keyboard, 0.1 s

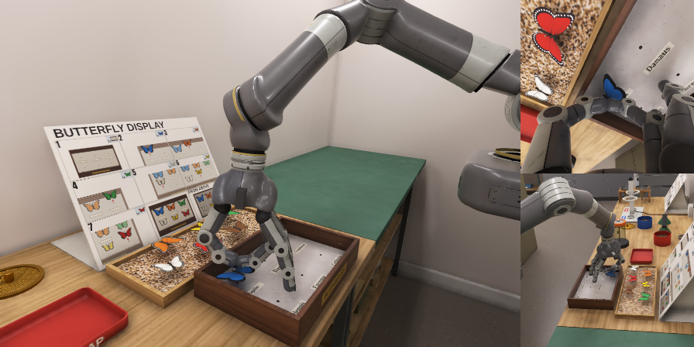R -26 305 494, -6 99 -11, 100 5 -8, 0, tips 0 -10 158, 30 94 176, 0 6 160, -30 94 176. Base. Camera 1156, 1 26 97, 100 -5 0

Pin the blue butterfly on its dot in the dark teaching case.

> thumb 0 -2 0 middle 0 2 1
